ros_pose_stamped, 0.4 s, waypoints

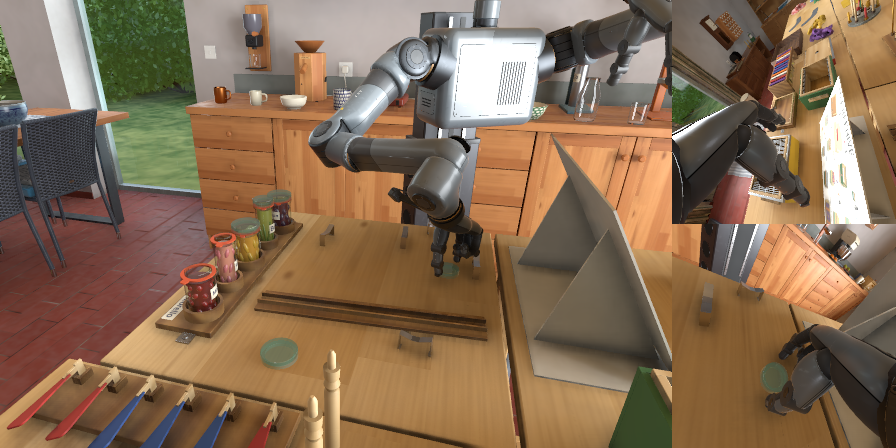R 457 -260 25, -1 0 -100, -42 91 0, 38, tips 17 8 123, 27 81 125, 6 44 75, -13 40 67. L 588 -44 384, 0 0 -100, -100 0 0, 96, tips 17 13 122, 29 -106 123, 6 -107 125, -18 -107 121. Base. Camera 1136 -672 458, -88 22 -41, 25 97 0
right_pose: {position: {x: 0.4571, y: -0.2600, z: 0.0250}, orientation: {x: 0.216, y: -0.976, z: -0.001, w: 0.003}}
right_gripper: {position: 0.0376}
right_thumb: {thumb_x: 0.0169, thumb_y: 0.0085, thumb_z: 0.1232}
right_index: {index_x: 0.0267, index_y: 0.0814, index_z: 0.1246}
right_middle: {middle_x: 0.0056, middle_y: 0.0438, middle_z: 0.0748}
right_ring: {ring_x: -0.0131, ring_y: 0.0404, ring_z: 0.0666}
left_pose: {position: {x: 0.5885, y: -0.0441, z: 0.3843}, orientation: {x: -0.707, y: 0.707, z: 0.000, w: 0.000}}
left_gripper: {position: 0.0960}
left_thumb: {thumb_x: 0.0168, thumb_y: 0.0126, thumb_z: 0.1220}
left_index: {index_x: 0.0291, index_y: -0.1060, index_z: 0.1235}
left_middle: {middle_x: 0.0056, middle_y: -0.1069, middle_z: 0.1246}
left_ring: {ring_x: -0.0180, ring_y: -0.1070, ring_z: 0.1210}
base: {forward: 0.0000, left: 0.0000, turn_left: 0.000}

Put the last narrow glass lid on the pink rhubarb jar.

right_pose: {position: {x: 0.4575, y: -0.2598, z: 0.0153}, orientation: {x: 0.217, y: -0.976, z: 0.000, w: 0.002}}
right_gripper: {position: 0.0287}
right_thumb: {thumb_x: 0.0170, thumb_y: 0.0142, thumb_z: 0.1232}
right_index: {index_x: 0.0264, index_y: 0.0735, index_z: 0.1246}
right_middle: {middle_x: 0.0056, middle_y: 0.0434, middle_z: 0.0742}
right_ring: {ring_x: -0.0132, ring_y: 0.0403, ring_z: 0.0667}
left_pose: {position: {x: 0.5886, y: -0.0441, z: 0.3842}, orientation: {x: -0.707, y: 0.707, z: 0.000, w: 0.000}}
